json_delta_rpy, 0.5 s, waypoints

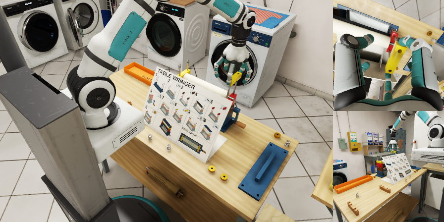R 642 -173 293, 0 0 -100, -59 -81 0, 103, tips 0 -63 146, 50 -18 149, 37 51 147, -32 42 149, -59 -19 147. Base. Camera -219 -546 879, 56 50 -67, 66 -75 -1

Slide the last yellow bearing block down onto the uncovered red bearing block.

{"arm": {"position": {"x": 0.0, "y": -0.3, "z": -18.7}, "rotation": {"roll": -0.5, "pitch": -0.1, "yaw": -0.5}, "grip": 0.56, "thumb": {"thumb_x": 0.0, "thumb_y": 0.2, "thumb_z": 0.0}, "index": {"index_x": -9.3, "index_y": 5.4, "index_z": -1.1}, "middle": {"middle_x": -0.2, "middle_y": -0.3, "middle_z": 0.0}, "ring": {"ring_x": 8.0, "ring_y": -7.3, "ring_z": -1.0}, "little": {"little_x": -0.4, "little_y": 0.0, "little_z": 0.0}}, "base": {"forward": 0.0, "left": -0.1, "turn_left": 0.0}}
